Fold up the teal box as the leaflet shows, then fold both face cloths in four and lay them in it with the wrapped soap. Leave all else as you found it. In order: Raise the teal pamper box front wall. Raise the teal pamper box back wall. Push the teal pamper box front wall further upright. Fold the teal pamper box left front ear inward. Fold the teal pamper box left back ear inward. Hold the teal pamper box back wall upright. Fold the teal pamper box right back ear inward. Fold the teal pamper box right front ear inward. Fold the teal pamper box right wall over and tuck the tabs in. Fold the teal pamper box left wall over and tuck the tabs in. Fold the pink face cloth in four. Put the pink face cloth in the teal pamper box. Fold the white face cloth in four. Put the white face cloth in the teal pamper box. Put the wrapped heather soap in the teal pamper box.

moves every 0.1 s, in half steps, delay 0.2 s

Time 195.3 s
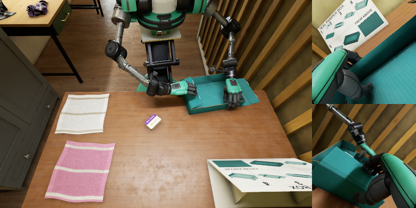C557 R546673383553584510583446516059t515511625i521587626m504582625r488583622l472585609e448645434 L605688377501591459497541591042t516477623i520418625m504421625r488425622l473411609e628651500

R515524501499500515500i500495500
R511522503497500516500t500504500i500498500m500500501r500497500l500498500
R509518501497500518500t501519497i500491499m500496500l500499500
R504518499497500518500t502526494i499487498m500493499r500498500l500498500
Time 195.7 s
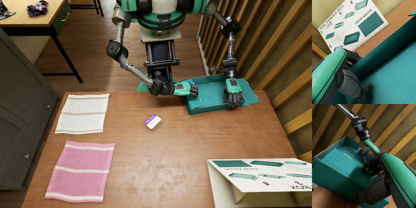C557 R548676384547588509586452516053t515513625i521582626m504580625r488581622l472583609e450644433 L605688377501591459497541591042t516477623i520418625m504421625r488425622l473411609e628651500

R503514497499500515500t502531491i499483497m501490498r500494500l500494500
R506512498500500513500t499495501i500501501m500498501r500498500l500498500
R509510501499498511500t499490501m500501501
R509512501499498511500t499489501i501507501
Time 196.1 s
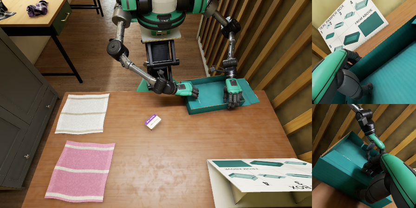C557 R549679384537592507591462517035t516524623i521573624m504576624r488578622l472580609e451642432 L605688377502591459497541591042t516477623i520418625m504421625r488425622l473411609e628651500

Rt499492501i500503500m500502501
Rt500499500 L501524502
Rt500502500i500499500
hold
